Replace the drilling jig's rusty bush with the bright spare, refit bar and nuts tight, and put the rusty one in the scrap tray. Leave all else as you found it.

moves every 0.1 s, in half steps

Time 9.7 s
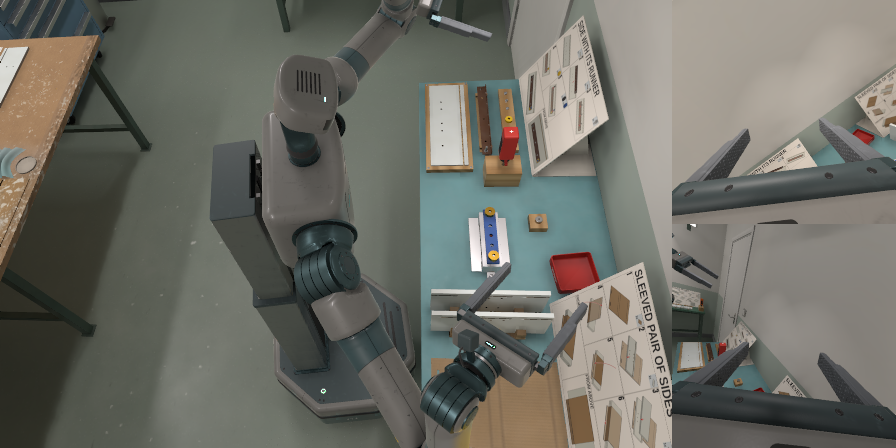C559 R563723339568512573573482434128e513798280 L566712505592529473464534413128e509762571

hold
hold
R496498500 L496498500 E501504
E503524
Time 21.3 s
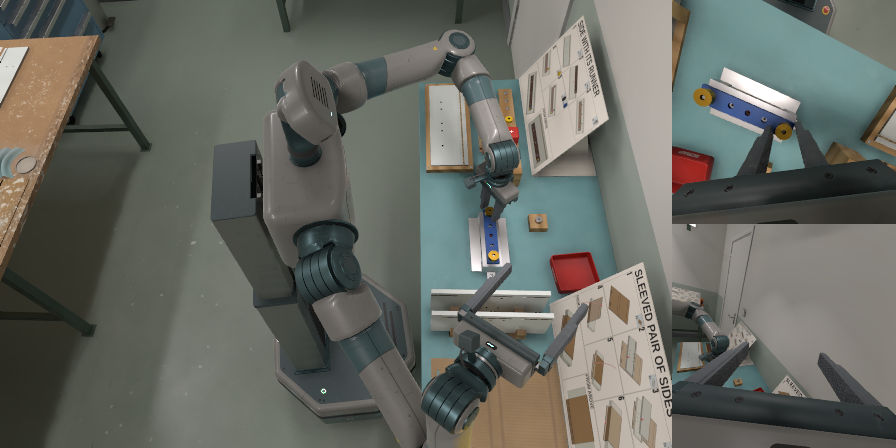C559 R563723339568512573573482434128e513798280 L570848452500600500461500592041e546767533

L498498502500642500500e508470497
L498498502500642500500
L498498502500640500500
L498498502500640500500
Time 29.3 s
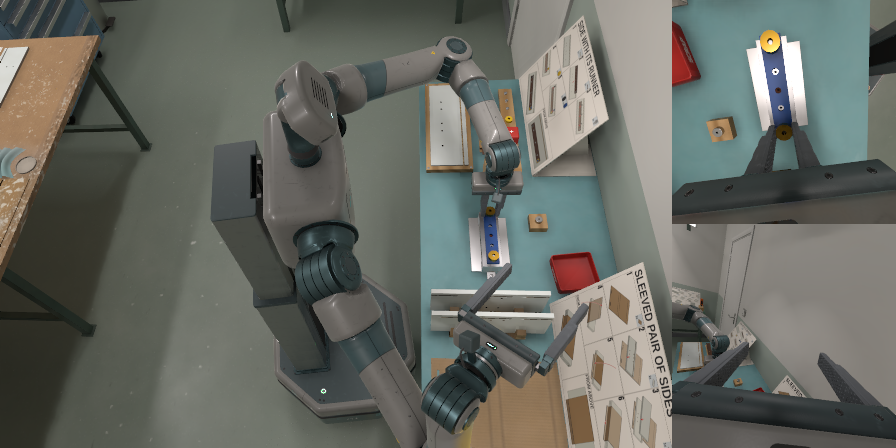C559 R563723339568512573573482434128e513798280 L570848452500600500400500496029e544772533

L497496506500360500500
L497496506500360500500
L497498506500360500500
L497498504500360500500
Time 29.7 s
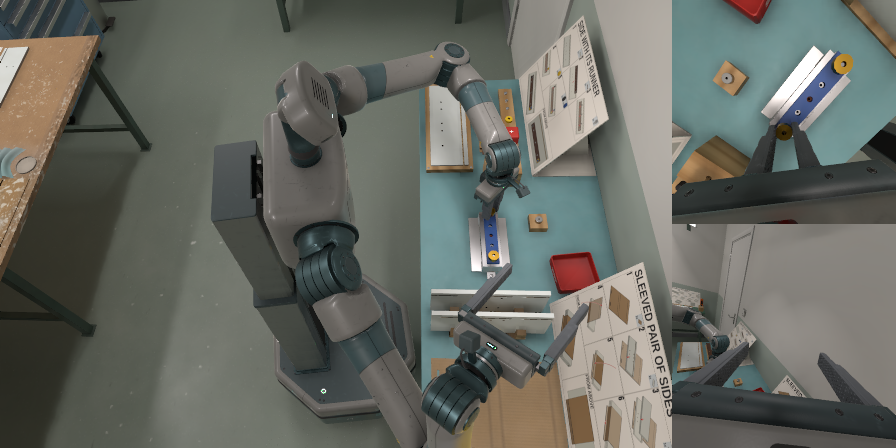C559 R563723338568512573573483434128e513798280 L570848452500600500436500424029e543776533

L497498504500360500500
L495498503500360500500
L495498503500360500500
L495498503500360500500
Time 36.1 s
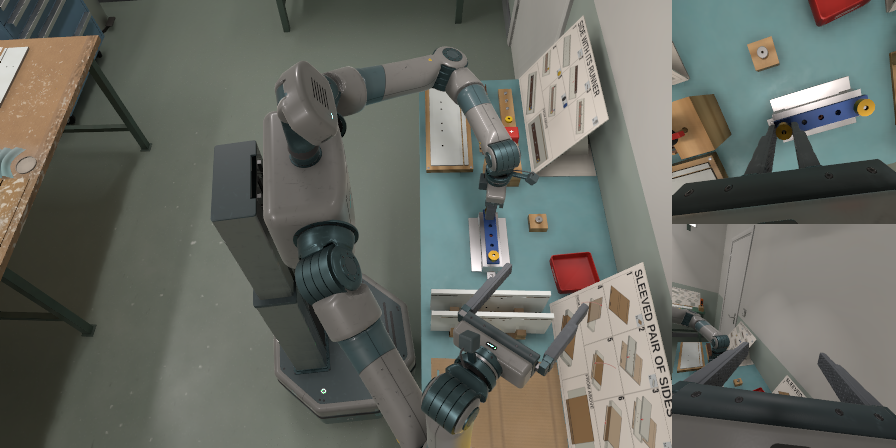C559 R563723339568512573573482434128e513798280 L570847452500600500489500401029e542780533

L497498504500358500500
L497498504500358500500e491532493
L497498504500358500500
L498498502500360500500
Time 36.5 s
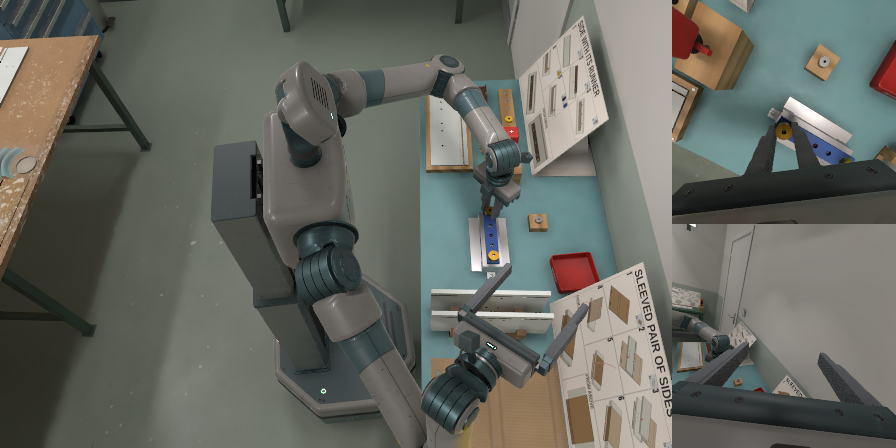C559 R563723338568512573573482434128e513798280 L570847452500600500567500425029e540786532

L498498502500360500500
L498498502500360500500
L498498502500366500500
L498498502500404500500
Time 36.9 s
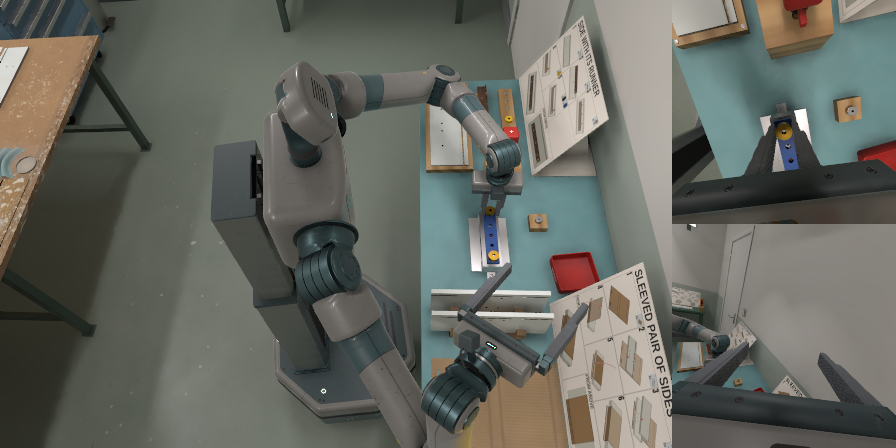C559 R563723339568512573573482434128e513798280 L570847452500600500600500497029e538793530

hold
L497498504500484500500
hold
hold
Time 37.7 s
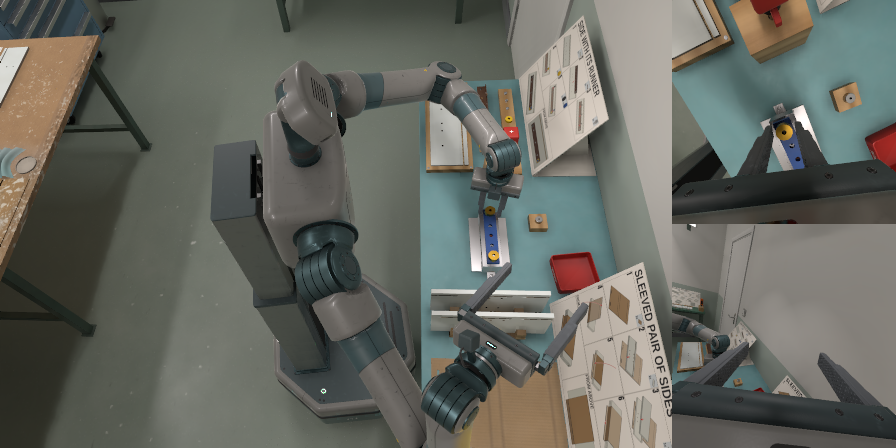C559 R563723339568512573573482434128e513798280 L570847452500600500591500459041e538791530

L498498502498640500500
L498498502498642500500
L498498502498642500500
L498498502500642500500
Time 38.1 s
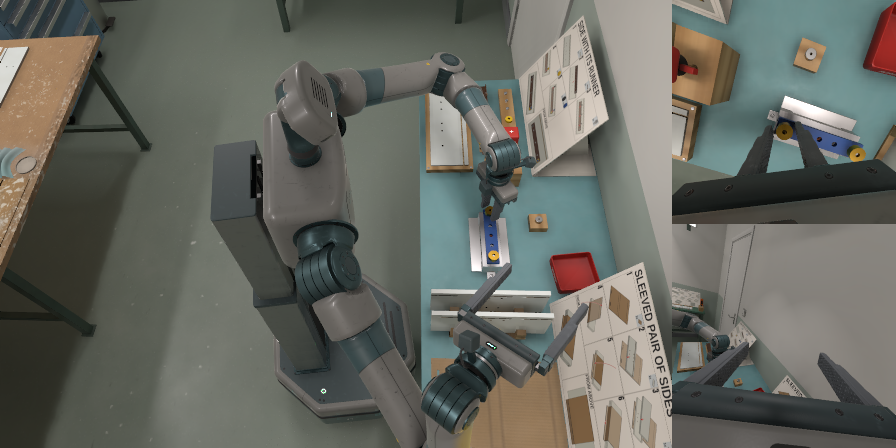C559 R563723339568512573573482434128e513798280 L570847452500600500530500405041e540784532

L498498502500640500500
L498498500500640500500e514462504
L498498502498640500500
L498498502498642500500
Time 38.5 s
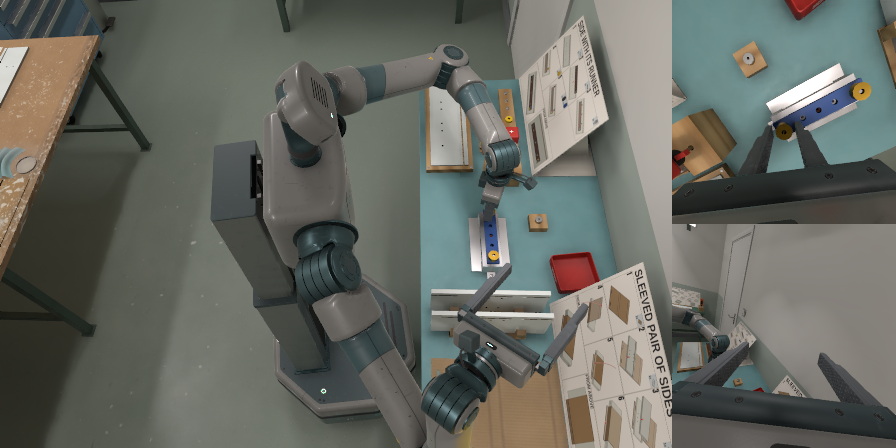C559 R563723339568512573573482434128e513798280 L570847452500600500450500413041e543778533

L498498502500642500500
L498498502500642500500
L498498502500640500500
L498498502500640500500
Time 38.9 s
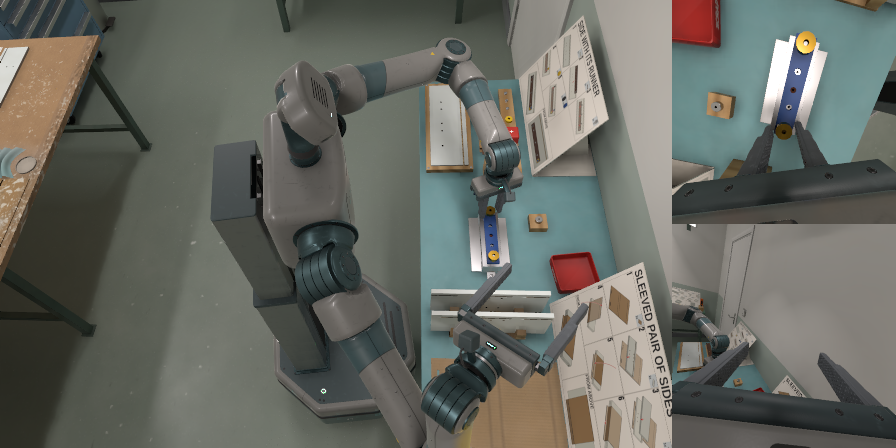C559 R563723339568512573573482434128e513798280 L570847452500600500402500479041e544773533

L498498502500640500500e510466497
L498498502500642502500
L498498502500642502500
L498498502500626500460
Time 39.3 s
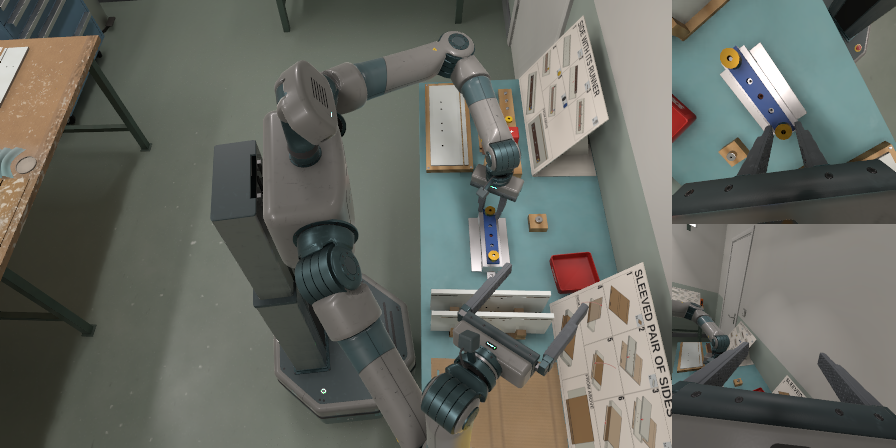C559 R563723339568512573573482434128e513798280 L570847452500600500419500559039e545768533

L498498502500548500500
L498498502500458500500
L498498502500390500500
L498498502500364500500
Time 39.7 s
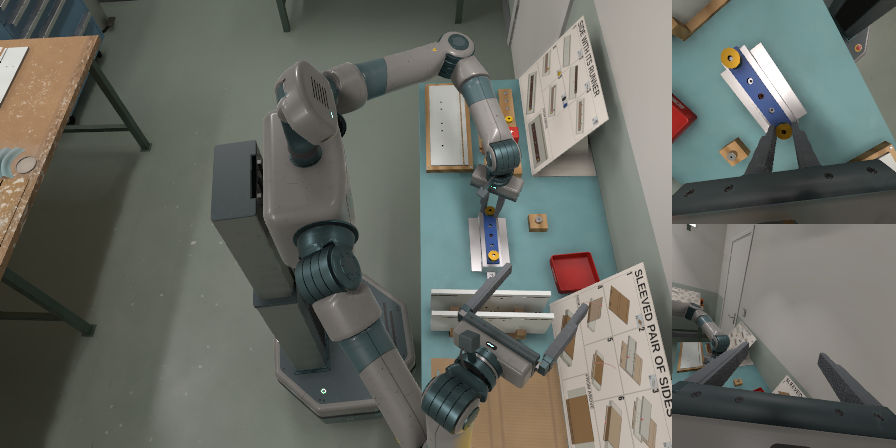C559 R563723339568512573573482434128e513798280 L570847452500600500409500541028e545768533

L498498502500360500500
L498498502500360500500e494522501
L498498502500360500500
L498498502500358500500
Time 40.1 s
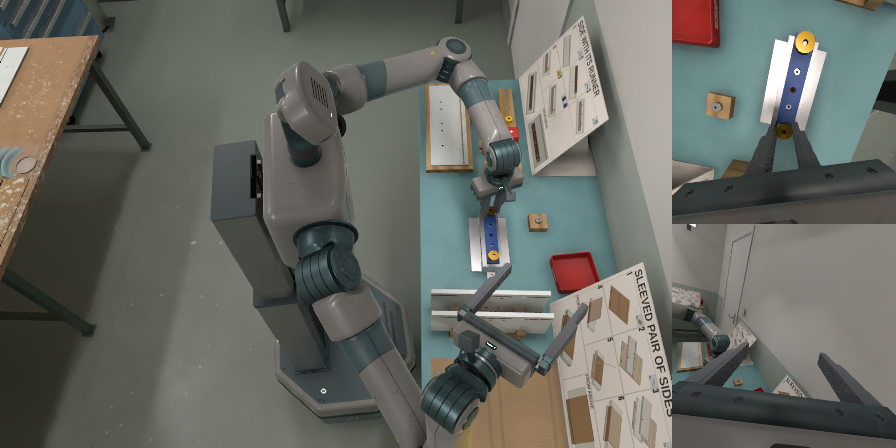C559 R563723339568512573573482434128e513798280 L570847452500600500408500460028e544773533

L498498502500358500500
L498498502500358500500
L498498502500358498500
L498498502500358500500
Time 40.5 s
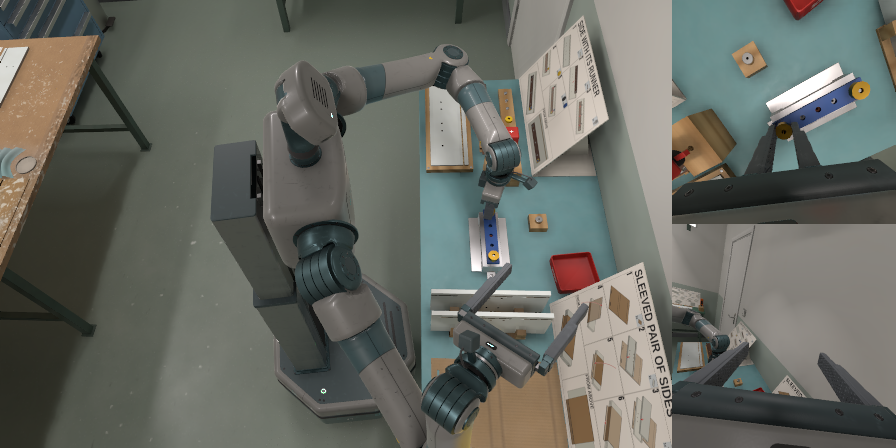C559 R563723339568512573573482434128e513798280 L570847452500600500469500405028e542778533

L500498502500358500500
L500498502500360500500
L500498502500360500500
L499496504500358500500e491528493
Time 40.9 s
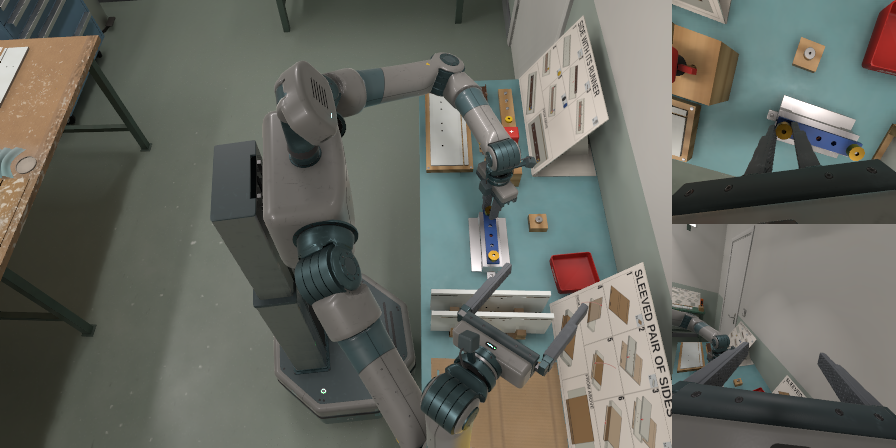C559 R563723339568512573573482434128e513798280 L570847452500600499549499413028e540785532

L499494504502358500500
L497494504502358500500
L497494504502360500500
L498494502500366500500
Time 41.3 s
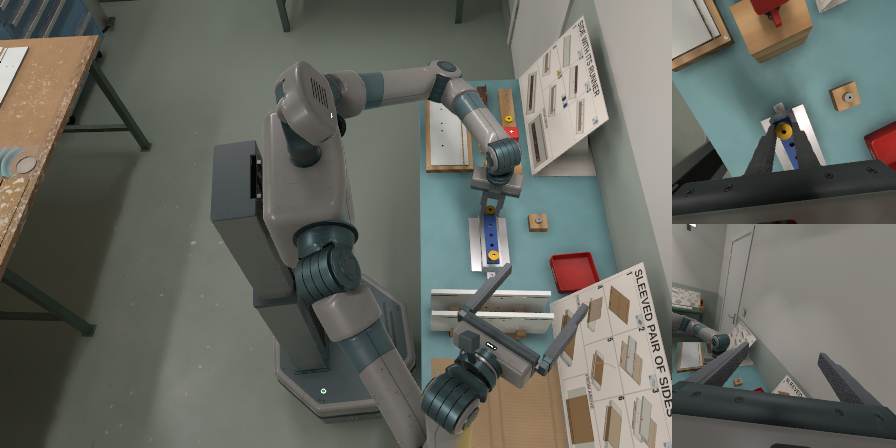C559 R563723338568512573573482434128e513798280 L570846452500600500598500478028e538790531

L498490502500406500500
L498482502500450500500
L497472504
L498464502
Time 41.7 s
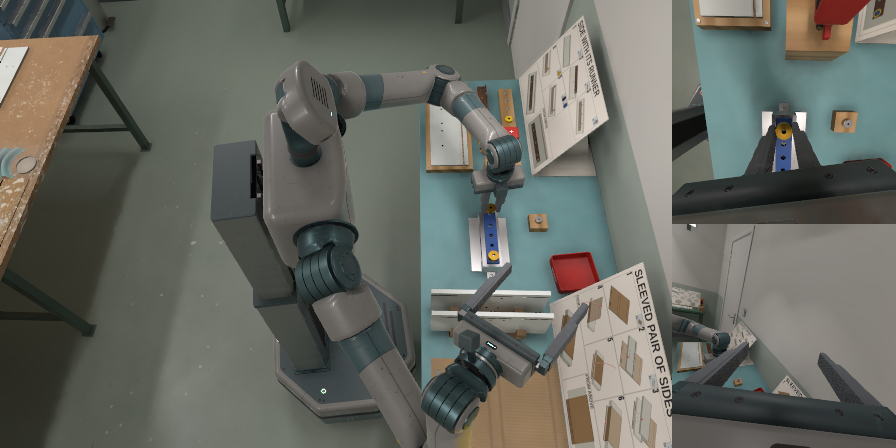C559 R563723339568512573573482434128e513798280 L570843453500600500599500510028e538793530

L498472502
hold
L498494502
hold
hold
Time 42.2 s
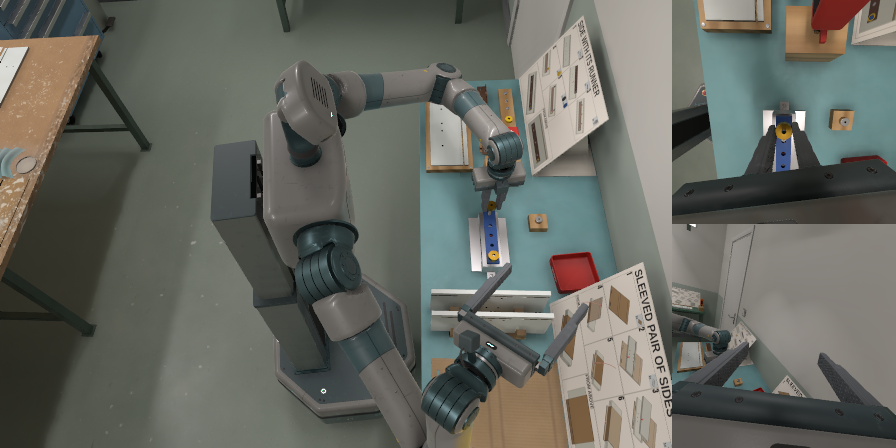C559 R563723339568512573573482434128e513798280 L570840452500600500600500510028e539791530

L482498502500544500500
L463498503500588498500
L437498503500622498500e500466526
L419498503500630500500e506446533
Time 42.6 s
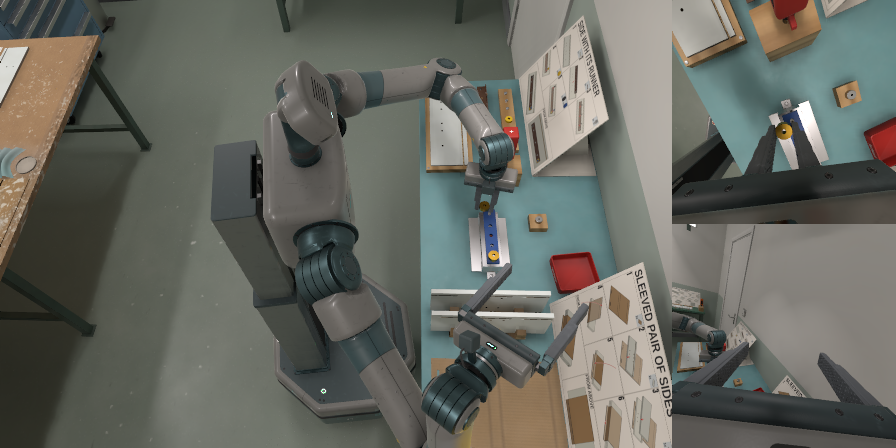C559 R563723339568512573573482434128e513798280 L564840452501600500592499461028e538789532

L409498504500632502500e504450533
L404498505500632502500e500462526
L402504505500632502500e495480520
L406514505500632502500e494490515
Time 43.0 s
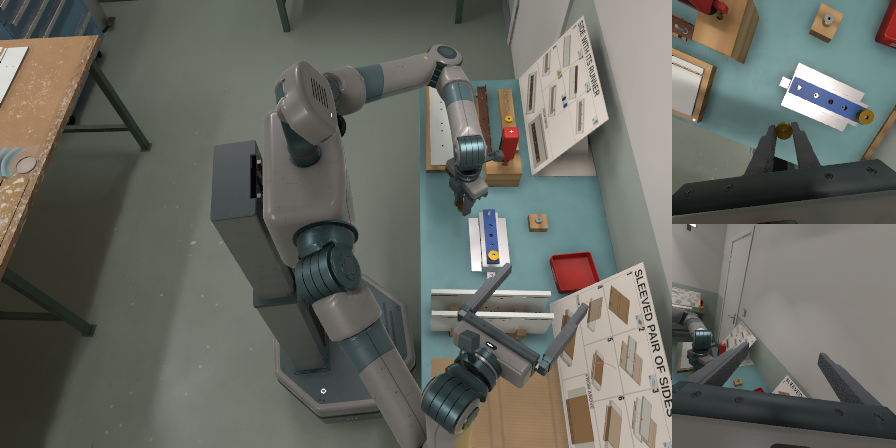C559 R563723339568512573573482434128e513798280 L548841453501600500538500407028e539781537

L413532504500632502500e493500509
L423548503500632502500e493506507
L441564502500632502500e494512503
L459574502500632502500e494512501
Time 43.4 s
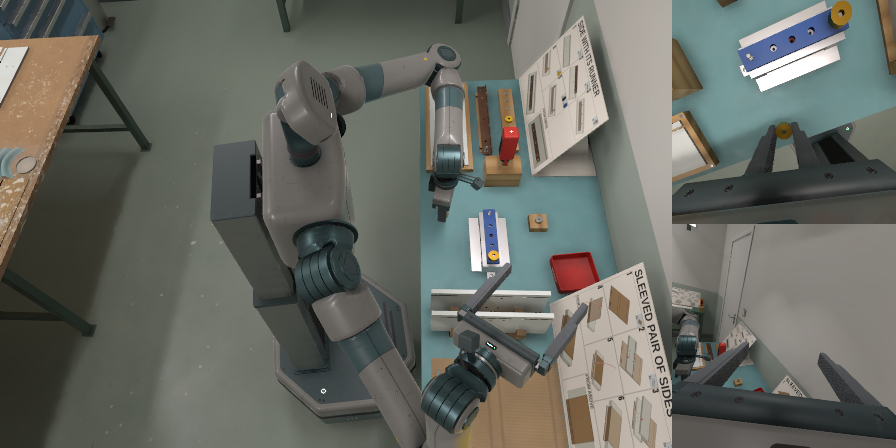C559 R563723339568512573573482434128e513798280 L537848453500600500471500404028e538782538

L477576503500632500500e498506500
L488570502498626500500e500500498
L494552501498590500500e498506500
L498534502e492516501
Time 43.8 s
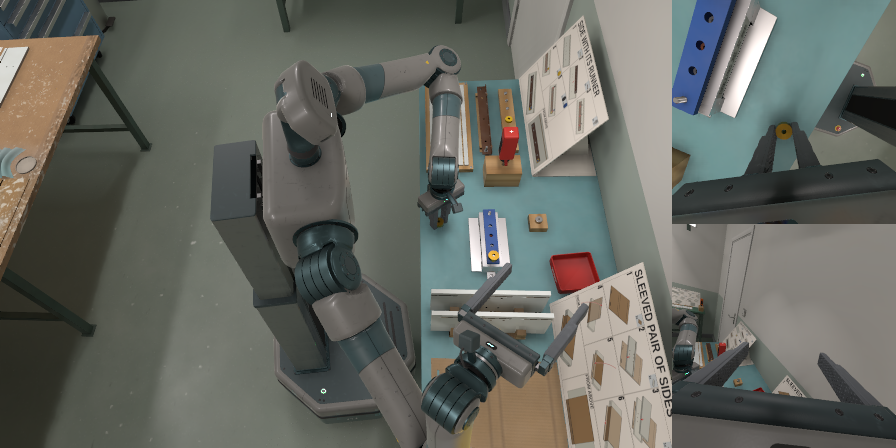C559 R563723339568512573573482434128e513798280 L534861453500600500413500451028e537783537

L498518502e490518501
L498510502500502500513
hold
hold
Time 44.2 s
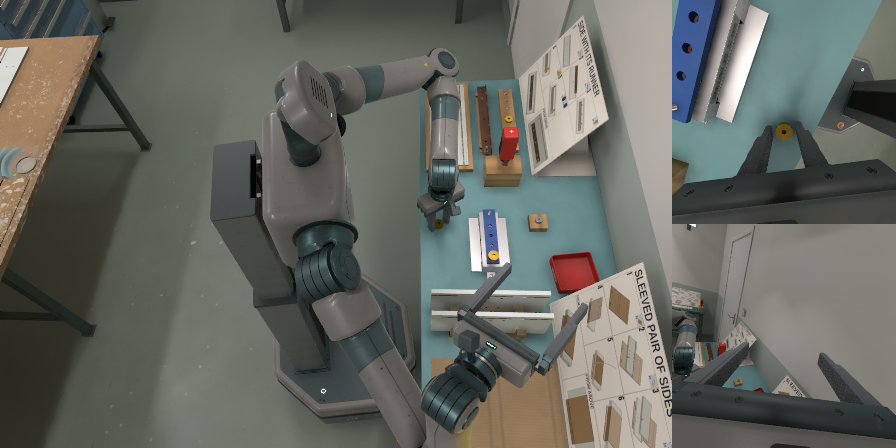C559 R563723339568512573573482434128e513798280 L534863453500600500412500453041e536785537

hold
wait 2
L498474502500542500500
L500444500500584500500
L505402495498616500500
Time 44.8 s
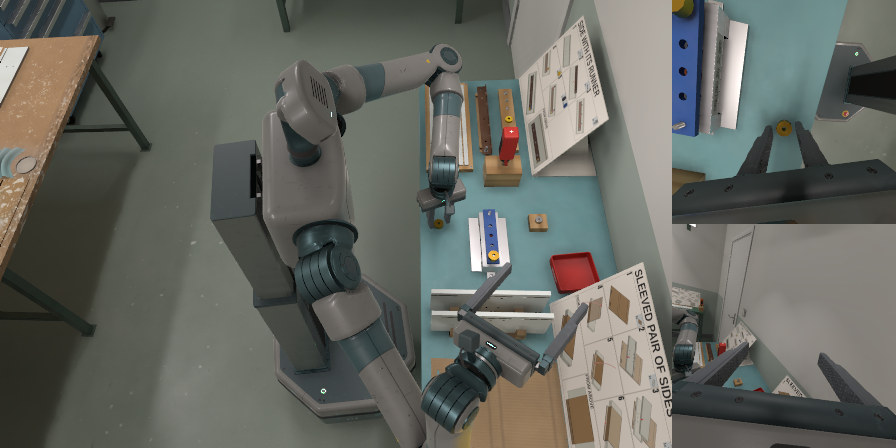C559 R563723339568512573573482434128e513798280 L534858453500600500402500480041e538782537

L514378484498624500503e551378481
L533374464500624500500e558374460
L553390441500624500500e562380434
L574424415502624500500e560416413
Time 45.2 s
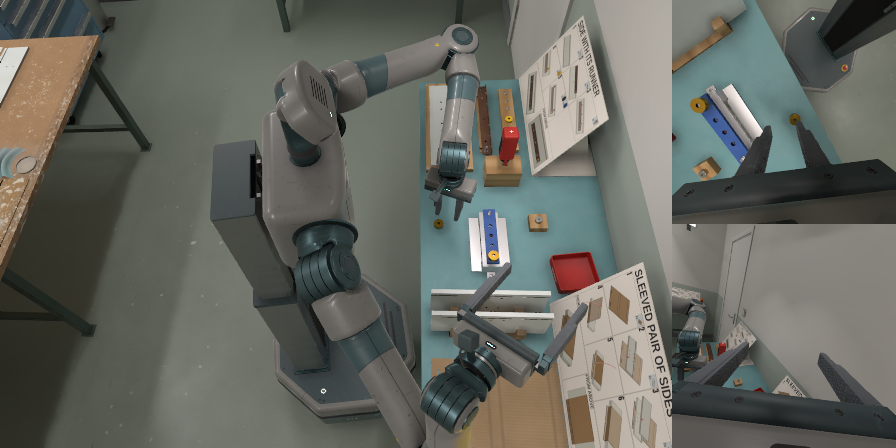C559 R563723339568512573573482434128e513798280 L541838446500600500414500551044e548762532

L588458401500624500500e554442400
L595484394500624500500
L597494394500622500500
L590502401500620500500
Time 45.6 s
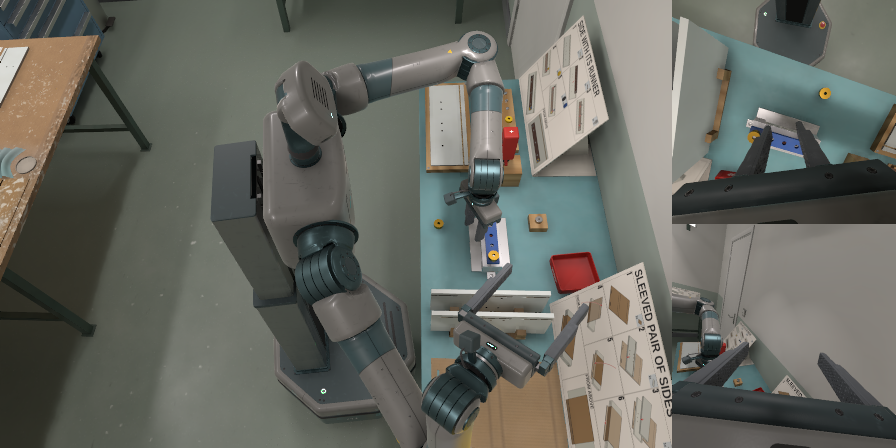C559 R563723339568512573573483434128e513798280 L557835428500600501470499595044e556753514

L581510408498620500500
L562520432498622500500
L540528459498620498500
L518526484498590498500
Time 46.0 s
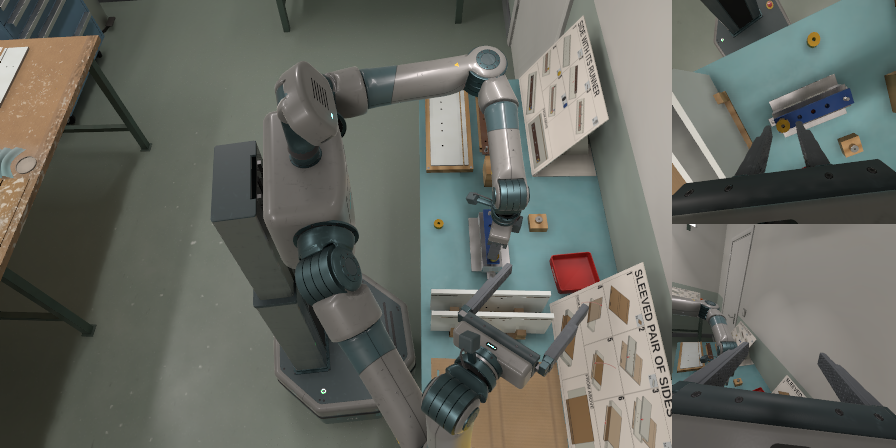C559 R563723338568512573573483434128e513798280 L567838417499600501540500592044e560753500

L505516497498552498500
hold
hold
hold
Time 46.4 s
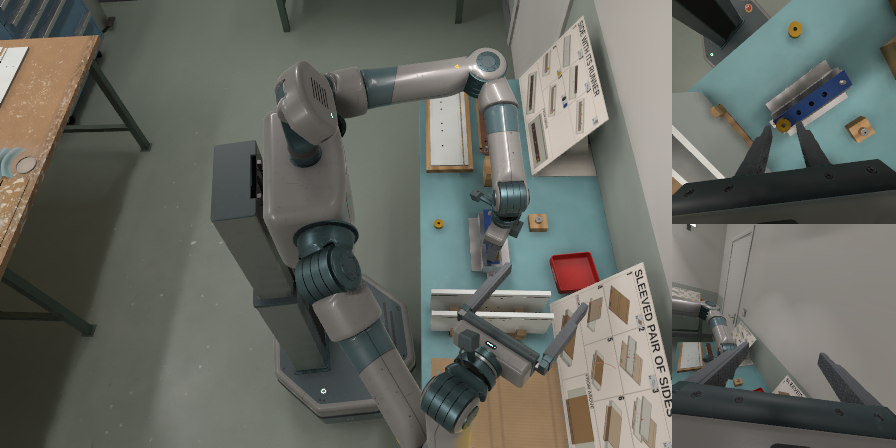C559 R563723339568512573573482434128e513798280 L568840416500600500553500585044e560754499

L496506499500544500500
L496514499500588500500
L496528499500624500500e502504488
L498536502498626498500e501504492
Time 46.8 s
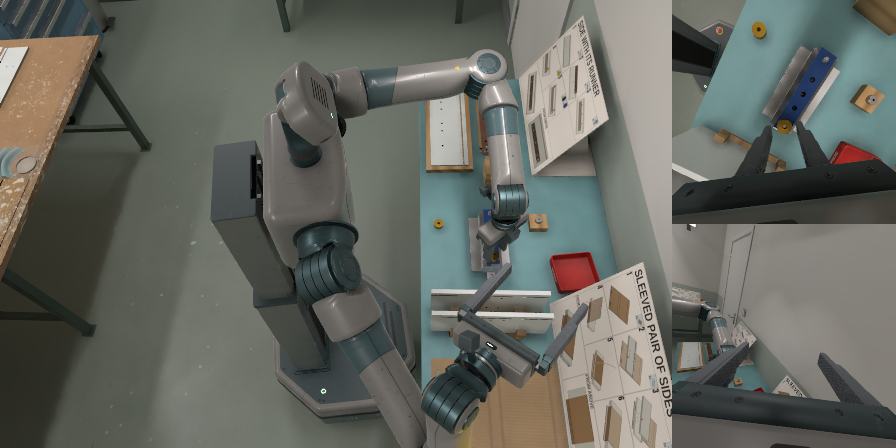C559 R563723339568512573573482434128e513798280 L568843416500600500587500550044e560754498

L498536502498592498500e501508492
L498528502e499516496
L498518502e499516496
L498510502500494500460e499512496
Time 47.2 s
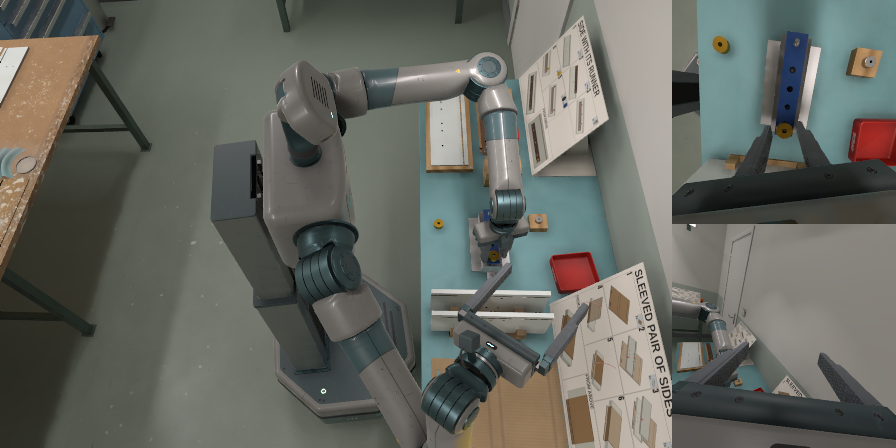C559 R563722339568512573573482434128e513798280 L568848416500600500598500521044e560756498

L497506504500454500460e500510498
L498500502500408500460
L498500502500374500490
L498498502500360500490
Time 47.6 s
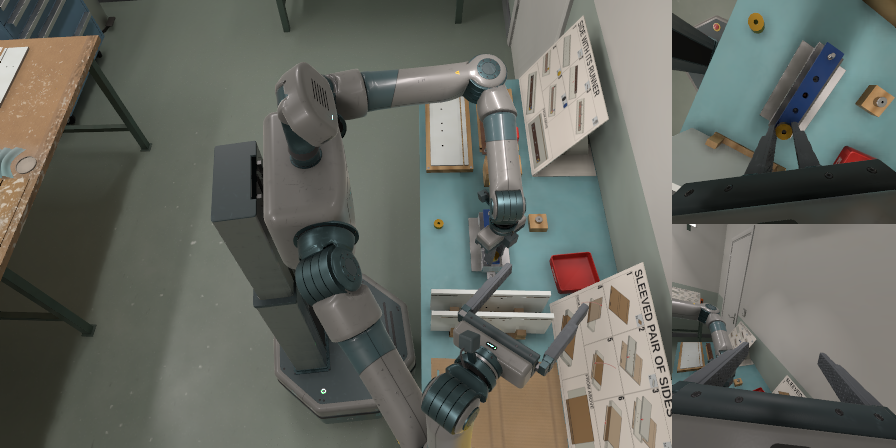C559 R563723339568512573573482434128e514798279 L568848416500600500574500567028e560758498

L496498501500358500490
L496498501498358500500
L496500501498358500500
L496500501498358500500
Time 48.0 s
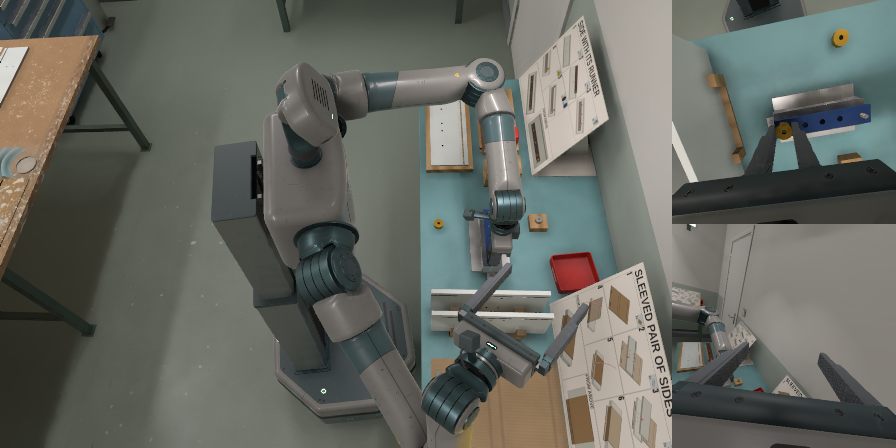C559 R563723339568512573573482434128e514798279 L568848416501600500500500600028e559762499

L496500501498358500500
L496500501498360500500
L496500501498358500500
L496500501498358500500
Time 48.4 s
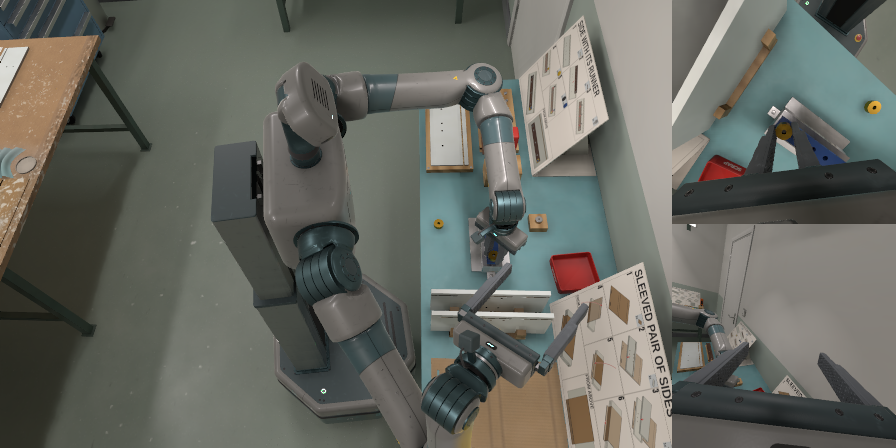C559 R563723339568512573573482434128e513798279 L568848416501600501426500567028e559767500

L496500499498358500500
L496500499498360500500
L496500499498360500500
L496500499498358500500
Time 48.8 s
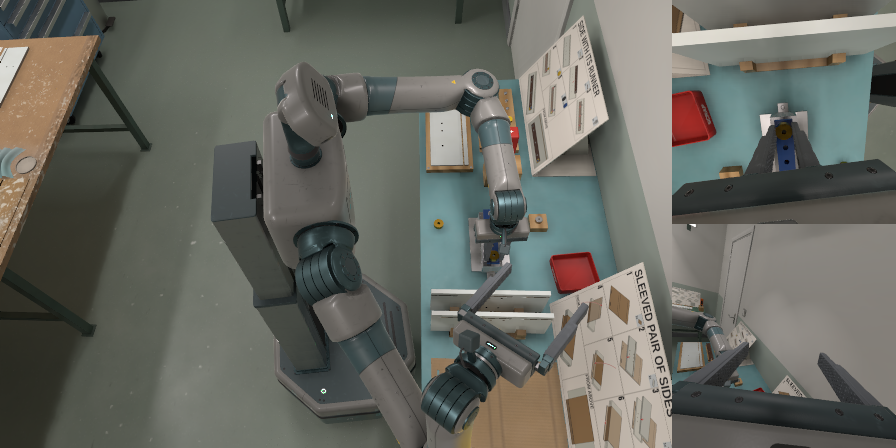C559 R563723339568512573573482434128e513798279 L568848416500600500401500490028e557772500

L496500499498358498500
L498500500498358498500
L498500500498360498500
L498500500498358500500
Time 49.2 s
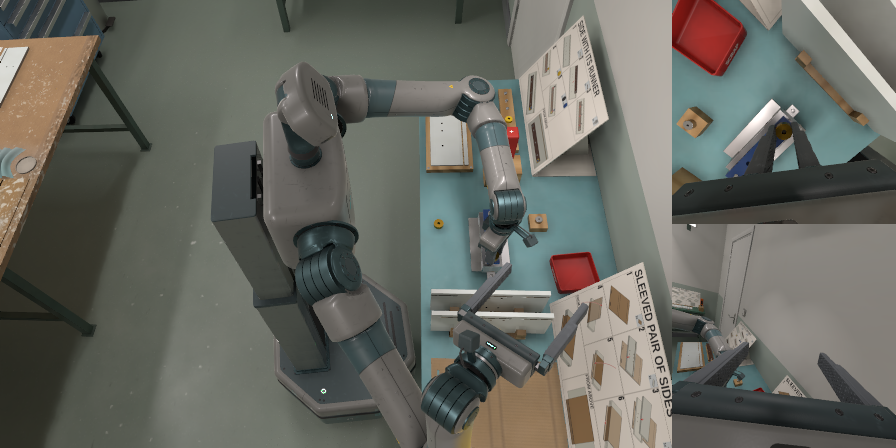C559 R563723339568512573573482434128e513798279 L568848416500600500441500419028e556778500

L498500500498358500500
L498500500498358500500
L498500500498360500500
L498500500498360500500
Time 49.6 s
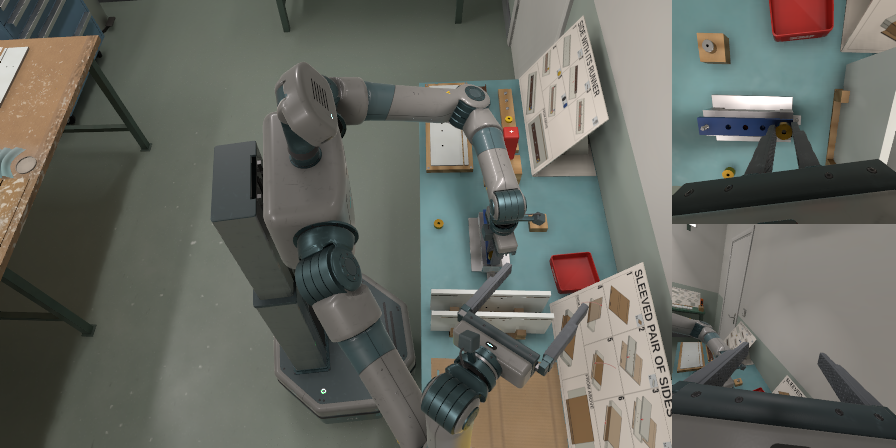C559 R563723339568512573573482434128e513798279 L568848416500600500511500401028e553785500

L498500500498358500500
L498500502498358500500
L498500502500358500500
L498500502500366500500
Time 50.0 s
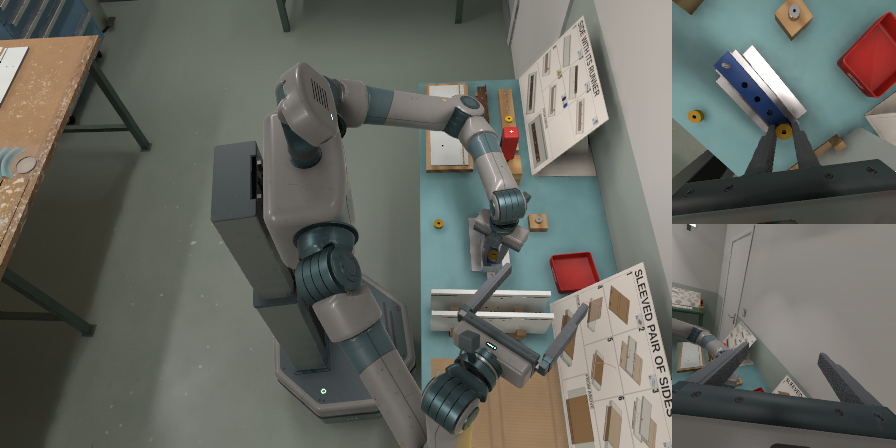C559 R563723339568512573573482434128e513798279 L568848416500600500587500450028e550793499

L498500502500406500500
L496500501500450500500
hold
hold
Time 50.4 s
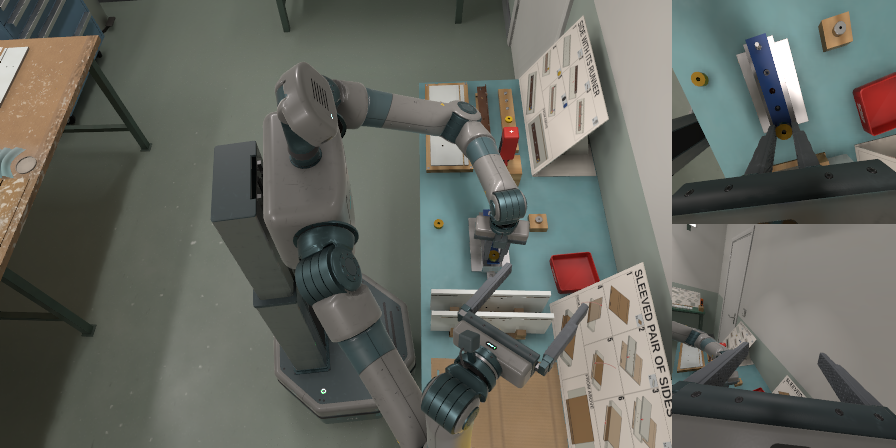C559 R563723339568512573573482434128e514798279 L568848416500600500598500480028e548797497

hold
L496500501500548500513
L498500502500594498500
L498500502500632500500
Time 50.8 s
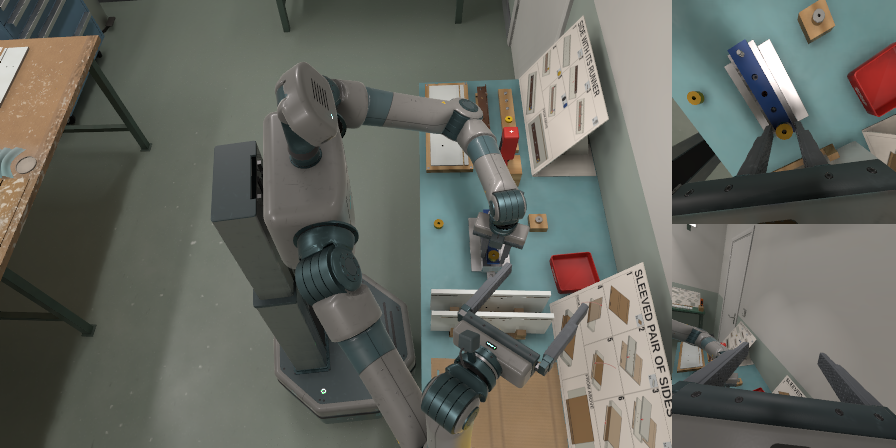C559 R563723339568512573573482434128e514798279 L568848416500600500587500450041e549795498

L500496502500640500500
L498496502500642500500
L498496502498640500500e517450508
L498498502498640500500
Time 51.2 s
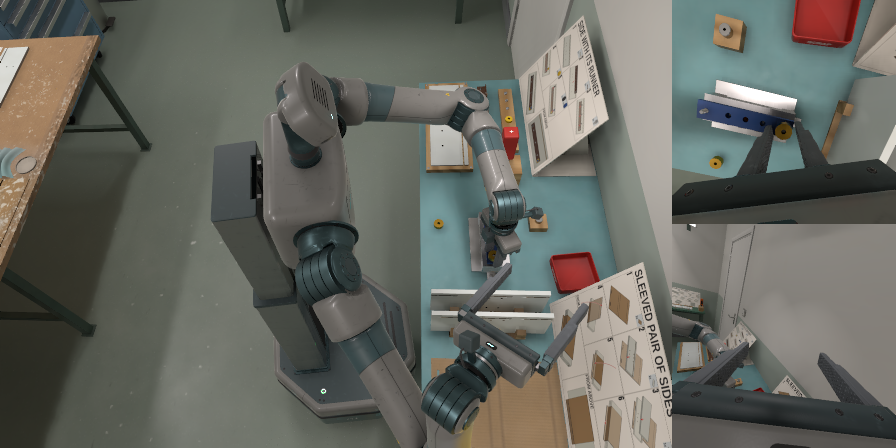C559 R563723339568512573573483434128e513798279 L568848416500600500521500402041e552787500

L498498502500640500500
L498498502500642500500
L498498502500642500500
L498498502500642500500
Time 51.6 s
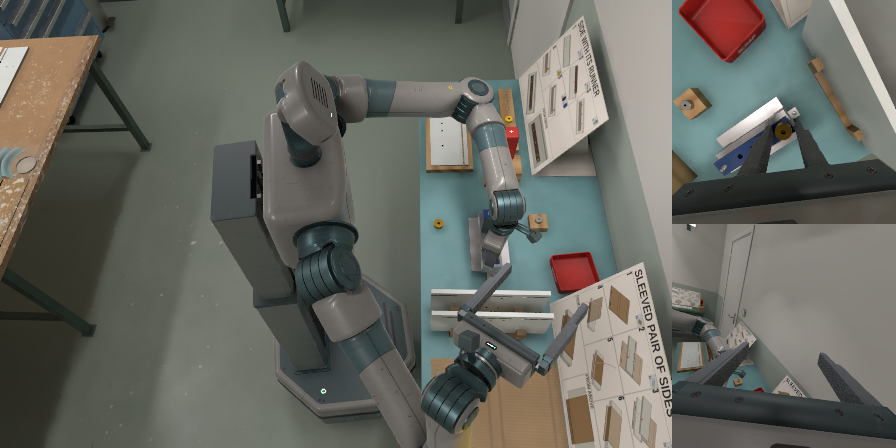C559 R563723339568512573573482434128e513798280 L568848416501600500442500419041e555779500

L498498502500640500500
L498498502500640500500
L498496502500640500500
L498498502500642500500
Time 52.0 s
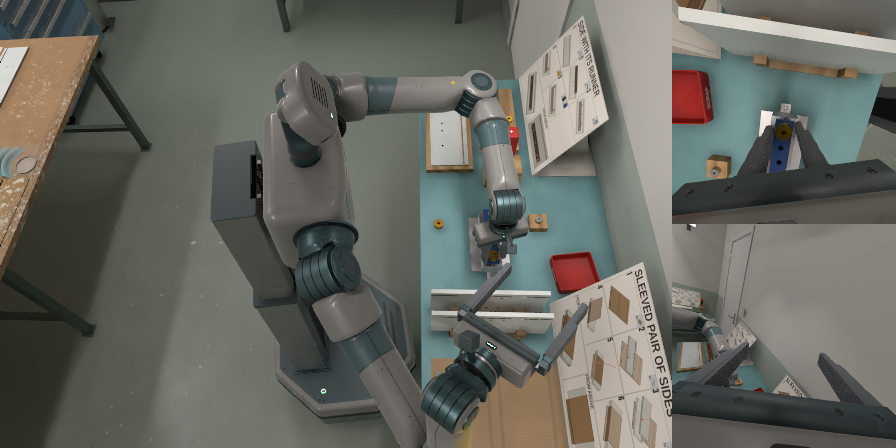C559 R563723339568512573573482434128e513798280 L568848416501600500401501489041e557773500

L498498502500642500500
L498498502500642502500
L500498502500640500500
L498498502500640500500
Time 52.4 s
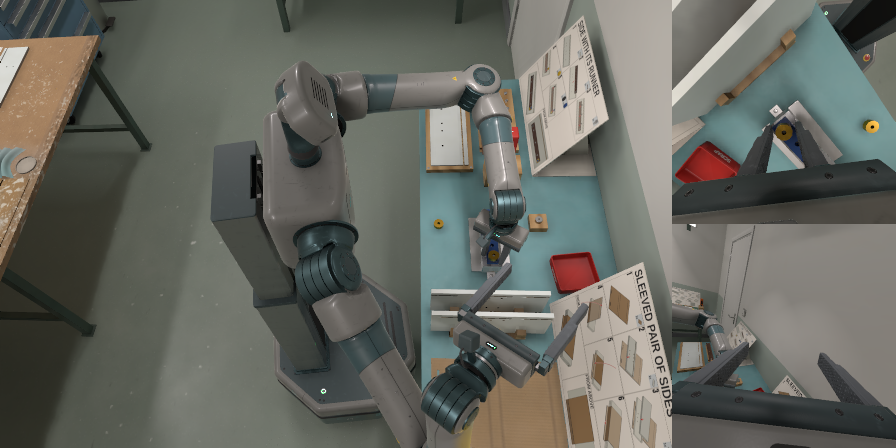C559 R563723339568512573573482434128e513798280 L568848416500600500425501566041e558768500

L498498502500642500500
L498496502500642500500
L498498502502642500500
L498498502500640500500
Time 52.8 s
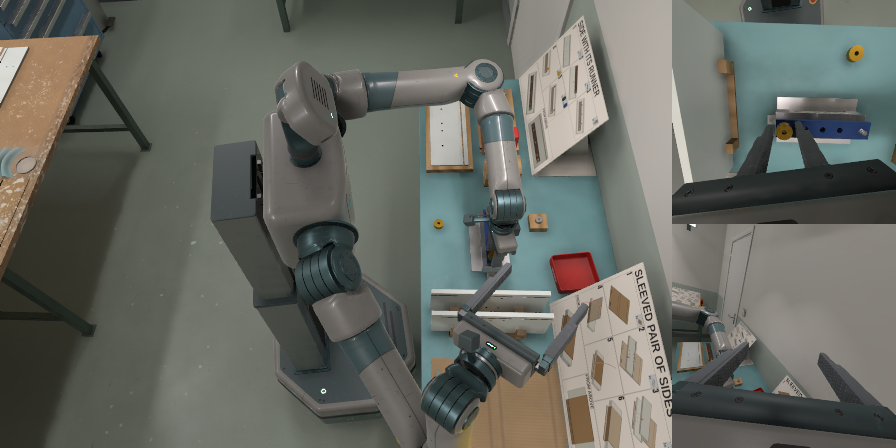C559 R563723339568512573573482434128e513798280 L568848416500600500500500600041e559763500

L498498502500640500500
L500498502500640500500
L498498502500642498500
L498498502500642498500
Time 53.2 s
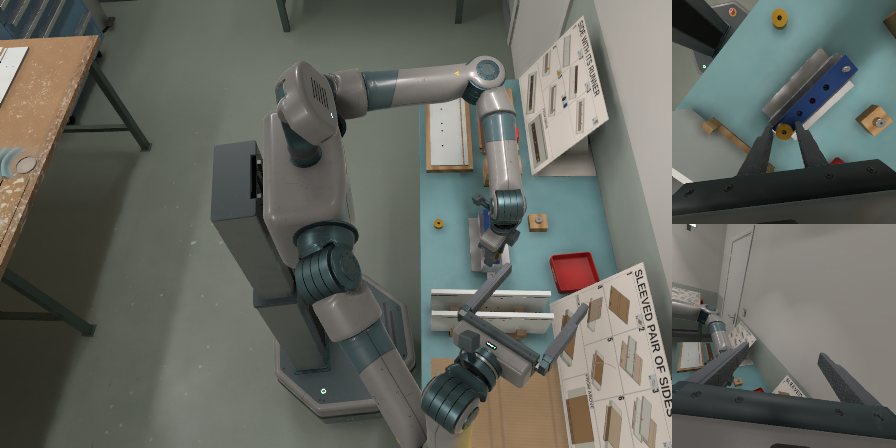C559 R563723339568512573573482434128e513798280 L568848416500600500574500567041e560760499

L498498502500626500460
L497498504500548500500
L498498502500458500500e500500498
L498498502500390500500
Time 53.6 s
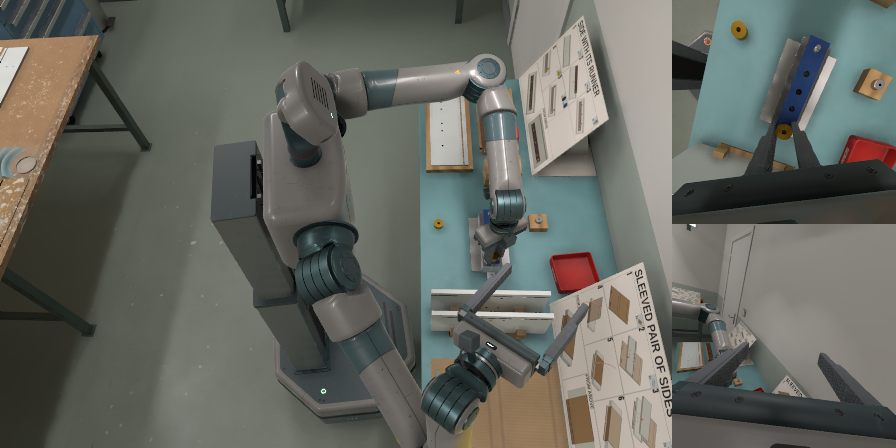C559 R563723339568512573573482434128e513798280 L568848416500600500586500551028e560758498

L498498502500366500500
L496498501500360500500
L496498501500358500500
L496498501500358500500
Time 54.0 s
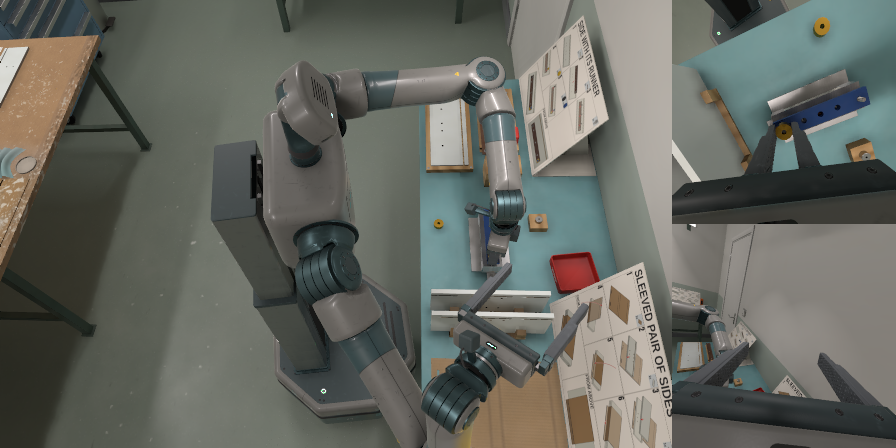C559 R563723339568512573573482434128e513798280 L568848416500600500521500598028e560761499

L496498501498358500500
L496498501498358500500
L496498501498358500500
L496498501498358500500
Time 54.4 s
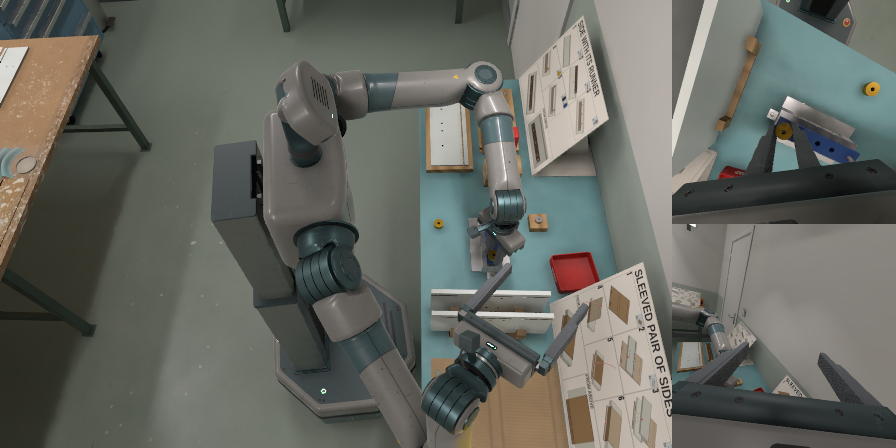C559 R563723339568512573573483434128e513798280 L568848416500600500441500581028e559765500

L496498501498360500500
L496498499498360500500
L496498499498360500500
L496498499498358500500e494526501
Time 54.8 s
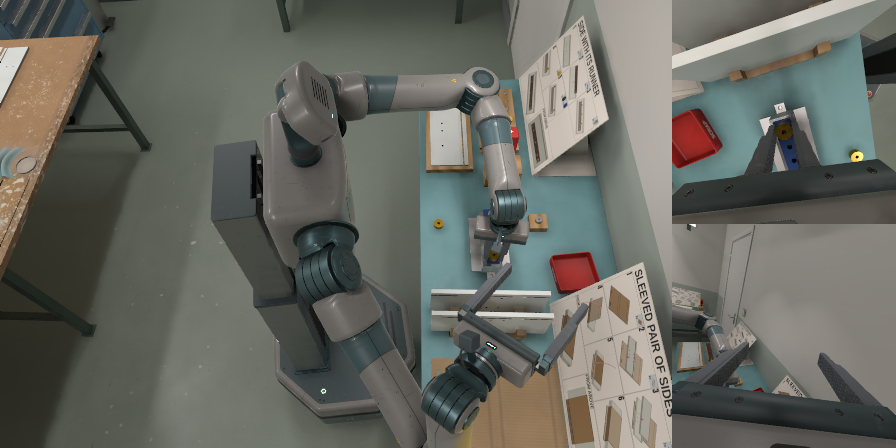C559 R563723339568512573573482434128e513798280 L568848416500600500401500510028e557770500

L496498499498358500500
L496498499498358498500
L498498500498358498500
L498498500500360500500
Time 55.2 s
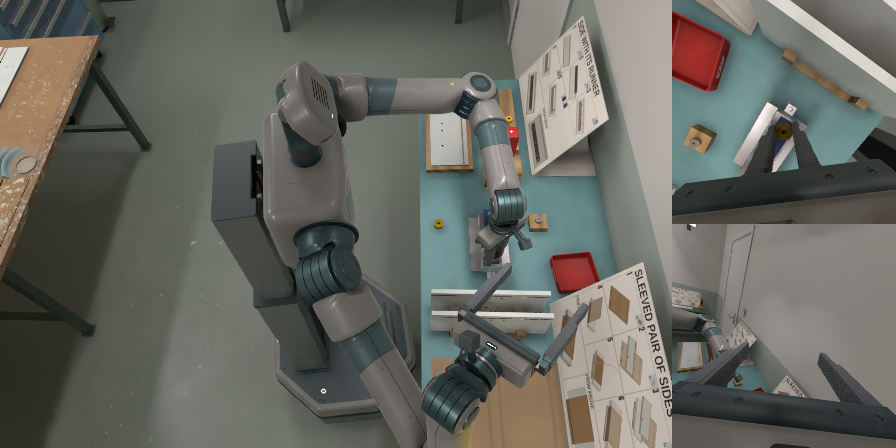C559 R563723339568512573573482434128e513798280 L568848416500600500426500433028e556775501

L498498500500360500500
L498498500500360500500
L498498500500358500500
L498498502500358500500
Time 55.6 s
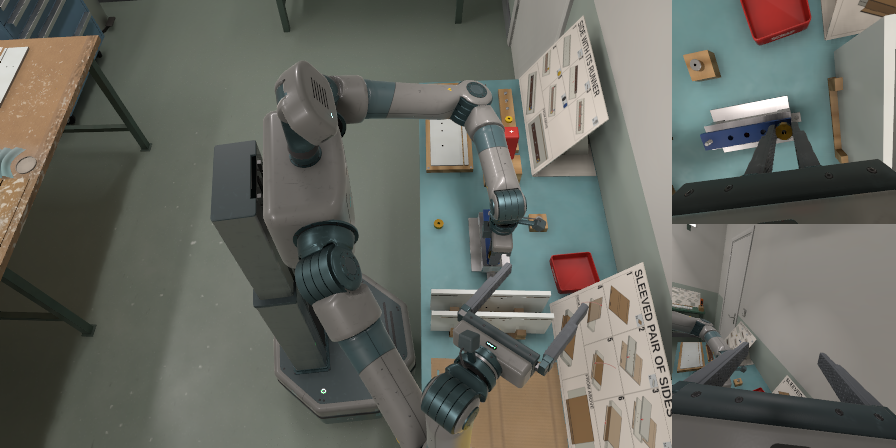C559 R563723339568512573573482434128e513798280 L568848416500600500500500400028e554782500

L498498502500358500500
L498498502500358500500
L498498502500358500500
L498498502500358500500
